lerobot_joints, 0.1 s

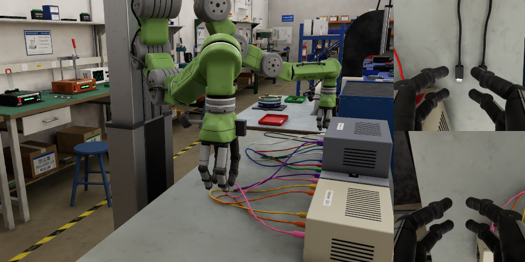R joints 41 -27 75 65 61 -149 -70, 360 -439 191, 0 -1 -100, -1 100 -1, 18, tips 19 -17 146, 18 17 147, -18 17 147, -18 -17 147. L joints 43 28 26 37 36 -110 -110, 476 569 84, 0 0 -100, 21 98 0, 30, tips 18 23 147, 18 -23 146, -18 -22 147, -18 22 147. Torso joints 804. Base. Camera 617 -1108 487, -41 88 -25, 91 42 -2
{"right_j1.pos": 40.9, "right_j2.pos": -27.0, "right_j3.pos": 75.2, "right_j4.pos": 65.2, "right_j5.pos": 60.8, "right_j6.pos": -149.1, "right_j7.pos": -70.4, "right_grip.pos": 14, "right_thumb_x.pos": 18.5, "right_thumb_y.pos": -16.9, "right_thumb_z.pos": 146.4, "right_index_x.pos": 18.4, "right_index_y.pos": 17.1, "right_index_z.pos": 146.6, "right_middle_x.pos": -18.4, "right_middle_y.pos": 16.7, "right_middle_z.pos": 146.5, "right_ring_x.pos": -18.4, "right_ring_y.pos": -16.6, "right_ring_z.pos": 146.6, "left_j1.pos": 43.4, "left_j2.pos": 27.8, "left_j3.pos": 26.0, "left_j4.pos": 36.5, "left_j5.pos": 35.6, "left_j6.pos": -109.7, "left_j7.pos": -110.1, "left_grip.pos": 24, "left_thumb_x.pos": 18.4, "left_thumb_y.pos": 22.8, "left_thumb_z.pos": 146.6, "left_index_x.pos": 18.4, "left_index_y.pos": -22.8, "left_index_z.pos": 146.3, "left_middle_x.pos": -18.4, "left_middle_y.pos": -22.4, "left_middle_z.pos": 146.7, "left_ring_x.pos": -18.4, "left_ring_y.pos": 22.3, "left_ring_z.pos": 146.7, "t1.pos": 803.5, "forward.pos": 0.0, "left.pos": 0.0, "turn_left.pos": 0.0}

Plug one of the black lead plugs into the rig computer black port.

{"right_j1.pos": 40.9, "right_j2.pos": -27.0, "right_j3.pos": 75.3, "right_j4.pos": 65.2, "right_j5.pos": 60.8, "right_j6.pos": -149.1, "right_j7.pos": -70.4, "right_grip.pos": 14, "right_thumb_x.pos": 18.5, "right_thumb_y.pos": -16.9, "right_thumb_z.pos": 146.4, "right_index_x.pos": 18.4, "right_index_y.pos": 17.5, "right_index_z.pos": 146.8, "right_middle_x.pos": -18.4, "right_middle_y.pos": 16.6, "right_middle_z.pos": 146.5, "right_ring_x.pos": -18.4, "right_ring_y.pos": -16.5, "right_ring_z.pos": 146.7, "left_j1.pos": 44.1, "left_j2.pos": 29.8, "left_j3.pos": 20.5, "left_j4.pos": 34.8, "left_j5.pos": 32.2, "left_j6.pos": -102.7, "left_j7.pos": -113.7, "left_grip.pos": 24, "left_thumb_x.pos": 18.4, "left_thumb_y.pos": 22.8, "left_thumb_z.pos": 146.6, "left_index_x.pos": 18.4, "left_index_y.pos": -22.9, "left_index_z.pos": 146.2, "left_middle_x.pos": -18.4, "left_middle_y.pos": -22.5, "left_middle_z.pos": 146.7, "left_ring_x.pos": -18.4, "left_ring_y.pos": 22.4, "left_ring_z.pos": 146.7, "t1.pos": 803.5, "forward.pos": 0.0, "left.pos": 0.0, "turn_left.pos": 0.0}
